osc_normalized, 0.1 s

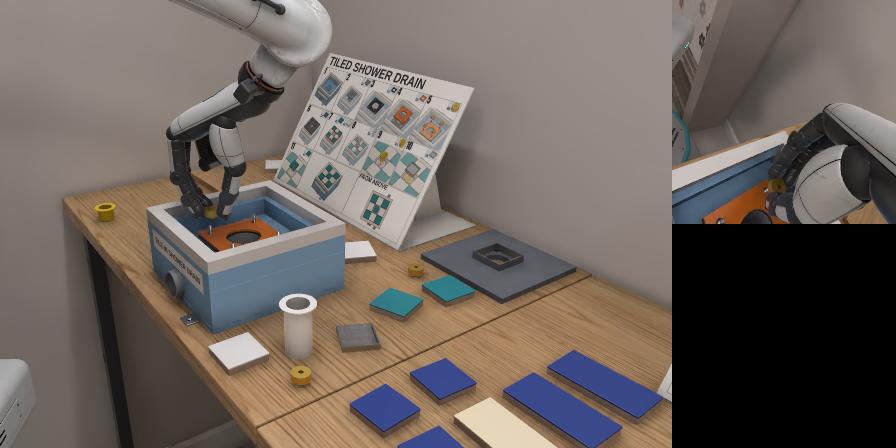R 407 -309 126, 2 1 -100, 39 92 2, 15, tips 21 44 177, 34 80 178, 9 81 178, -14 61 79, -31 60 72. Base. Camera -486 -464 492, 91 -4 -41, -3 -100 1

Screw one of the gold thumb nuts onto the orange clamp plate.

[0.000, 0.000, -0.005, 0.000, 0.000, 0.000, 1.00, 0.000, 0.000, 0.000, 0.000, 0.000, 0.000, 0.000, 0.000, 0.000, 0.000, 0.000, 0.000, 0.000, 0.000, 0.000, 0.000, 0.000, 0.000]
